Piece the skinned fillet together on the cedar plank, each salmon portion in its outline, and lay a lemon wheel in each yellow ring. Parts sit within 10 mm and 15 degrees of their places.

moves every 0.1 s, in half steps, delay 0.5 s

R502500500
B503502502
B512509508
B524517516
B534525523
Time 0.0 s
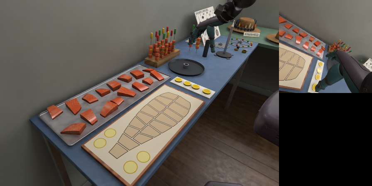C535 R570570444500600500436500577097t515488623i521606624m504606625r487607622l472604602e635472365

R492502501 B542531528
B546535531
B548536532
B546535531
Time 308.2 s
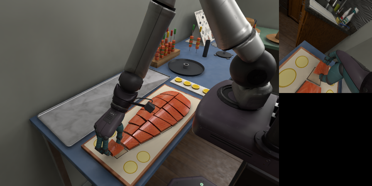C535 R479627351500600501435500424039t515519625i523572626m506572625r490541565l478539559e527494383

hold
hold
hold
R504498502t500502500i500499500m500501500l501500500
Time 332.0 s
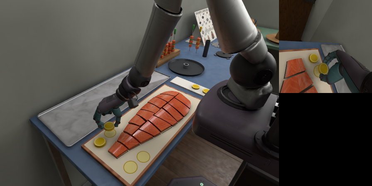C535 R473626377499600500400499492039t514521625i524573625m507574625r490541559l478540554e527493366

hold
R504518500t501505499e481518486
R504538500
R502548500
R502542500
R502526500
R504512500
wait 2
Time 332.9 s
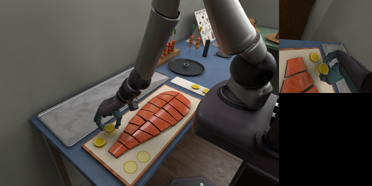C535 R473630377499600500400499492038t515521624i524574625m507574625r490541559l478540554e524495364

hold
hold
Rt501504499m500498499
R502494500t500501500i500499500m500499500
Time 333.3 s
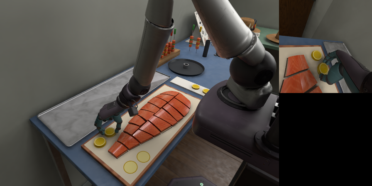C535 R473635377499600500400499492038t515521624i524574625m507574625r490541559l478540554e520500363

R502476500t500499500i500501500m500501500
R502454500t500497500i500503500m500503500
R502428500t500495500i500506500m500505500
R504414500t500493500i500507500m500507500r500500502l500500502
R504422500500500498500m500505500r500500503l500500503
R504442500i500502500r500500504
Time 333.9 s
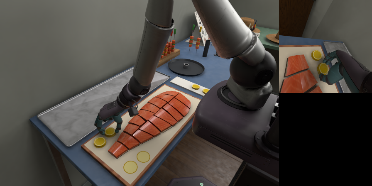C535 R473634377499600500400499492039t515520624i524574625m507574625r490541559l478540554e520500363

R502466502t500499500
Rr500500502l500500502
Rr500500502
hold
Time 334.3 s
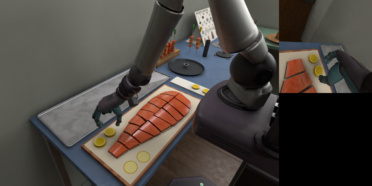C535 R473623377499600500400499492052t515514624i524580625m507580625r490541560l478540555e528492366

hold
Rr500499501l501499501 B496499500
B484497500
R504498498500500500500r500499501 B469495500
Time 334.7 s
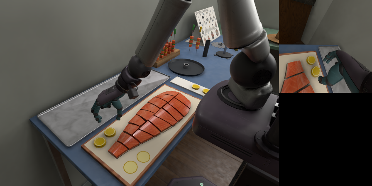C535 R473618377500600500400500492055t515512624i524581625m507582625r490541564l478540558e535486369

B456493500
B450492500
B452492500
B461494500
B476496500
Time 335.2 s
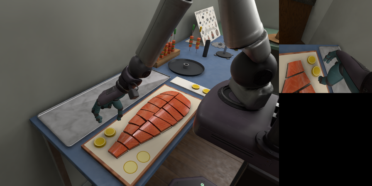C535 R475618376500600500400500492055t515512624i524581625m507582625r490540565l478540559e538486368

hold
hold
R499502524500506500500t500499500i500501500 B500500500
R507498545500512500500
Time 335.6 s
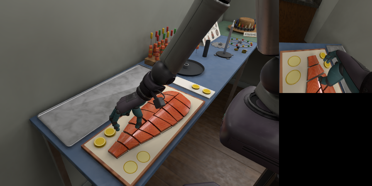C535 R494617365500600500400500492055t515512624i524581625m507582625r490540566l478539559e555486358

R517496582500524502500
R521496619500534500500
R529500650500542500500
R540498664500548500500
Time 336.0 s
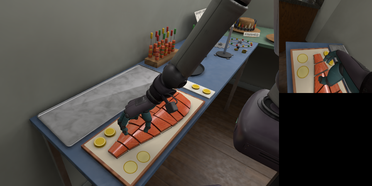C535 R499618362500600500400500492055t515512624i524581625m507582625r490540566l478539559e560486355

R555498667500550500500e502506549
R567498667500552500500e502506549
R578498662502550500500e504508549
R588498659502550500500
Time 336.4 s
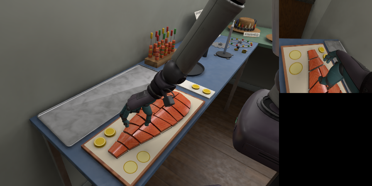C535 R500618373500600500400500503056t515511624i524582625m507582625r490540566l478539559e561486358

R599500652502550500500
R608500645502550500500
R617498636502550500500
R626498631502550500500e520508553
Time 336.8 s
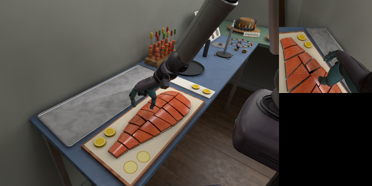C535 R508618401500600500405500531056t515511624i524582625m507582625r490540566l478539559e562487368

R635498622500550500500e522508553
R642498613500550500500e524508553
R649498602502550500500
R655500592502550500500
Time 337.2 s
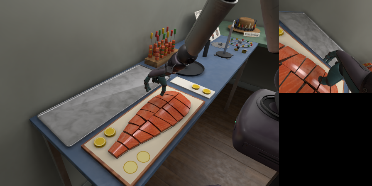C535 R523618427500600500418500557056t515511624i524582625m507582625r490540566l478539559e564488377

R656510580502548500500
R651520568500546500500
R631538549500538500500
R603550534500530500500
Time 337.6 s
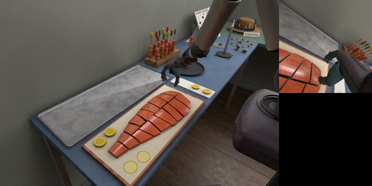C535 R544618448500600500437499578056t515511624i524582625m507582625r490540566l478539559e568489386

R566552520502518498500
R533542510502510498500
R514526502
hold
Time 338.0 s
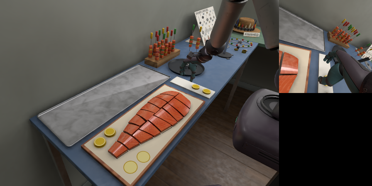C535 R569619462499600501461499592056t515511624i524582625m507582625r490540566l478539559e573491396

hold
hold
hold
hold
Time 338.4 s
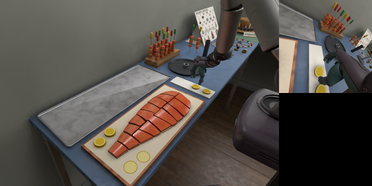C535 R583627467500600501474499597056t515511624i524582625m507582625r490540566l478539559e571499405

hold
R500500498
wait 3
R502516498e487520509
R504532500e478536520
R504540500e475542523
R502534500e482536520
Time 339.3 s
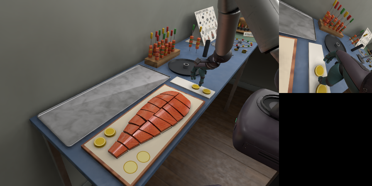C535 R583629467500600502475498597056t515511624i524582625m507582625r490540566l478539559e569501406

R502526498e486528515
R502518498500500502500e491520511
Re493514507
hold
R502502498
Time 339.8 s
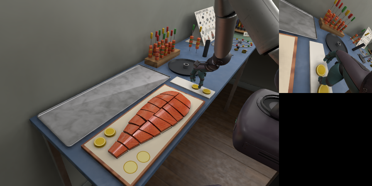C535 R583633467500600502475499597056t515511624i524582625m507582625r490540566l478539559e566505408

hold
hold
Rt500511500i500489500m499490500
Rt500504500i500498500m499498500
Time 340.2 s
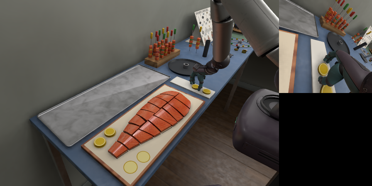C535 R583637467500600501475499597056t515511624i524582625m507582625r490540566l478539559e565508410

Rt500507499i499498499m500498499r500500497l500500498
Rt500508499i499499499m500498499l501500497
Ri500497500r500500497
Rr500500497l501501498
Ri500498500m500498500l500500498
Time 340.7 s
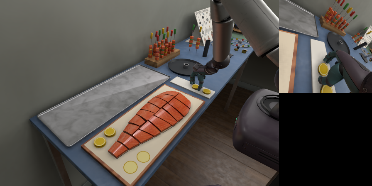C535 R583637467499600501475499597054t515512625i524580625m507579626r490540566l478539559e565508410

Rt500504500i500498500m500498500r500501498l500500498
Ri500498500r500501498l500501498
Rt500505500i500498500m500498500
Ri500497500m500497500r500501499
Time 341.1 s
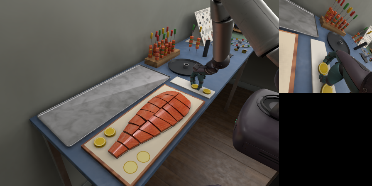C535 R583637467499600501475499597042t515519624i523576625m506575625r490540563l479539557e565508410

Rr500501499
Rt500506499
Rm500497499
hold
R502500498
R502488498
R500468498
R485446492502496500500
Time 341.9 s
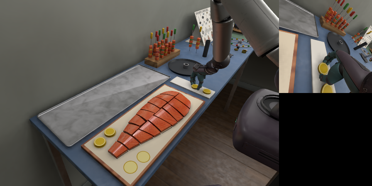C535 R583637467499600501475499597039t515520624i524574625m506573625r490542559l478541553e565508410

R456426483502488500500
R418424464500476500500
R381436446500466500500
R359456430500460500500
R351476414500456500500
R352488403500456500500e466482428
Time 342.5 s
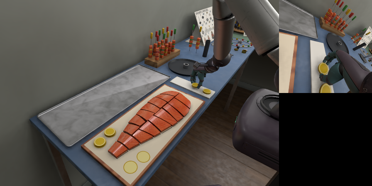C535 R583633467499600501474499597039t515520624i524574625m506573625r490542559l478541553e566505408

R357494395500454500500e464490429
R362498386500454500500e466492430
R369498378500454500500e472494432
R376500371498452502500e475494433
